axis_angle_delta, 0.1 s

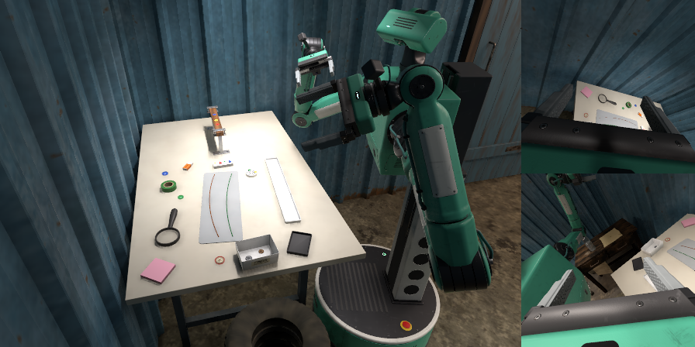R 350 -97 439, -1 96 -28, 94 -9 -34, 110. L 416 526 556, 92 -10 -38, 8 -91 41, 110. Camera 459 1165 851, 6 -83 -55, -100 -6 -2

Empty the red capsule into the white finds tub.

right position: -0.1 0.0 2.4
left position: 0.0 -0.1 2.5; rotation: 0.67 -0.74 -0.08 0.1
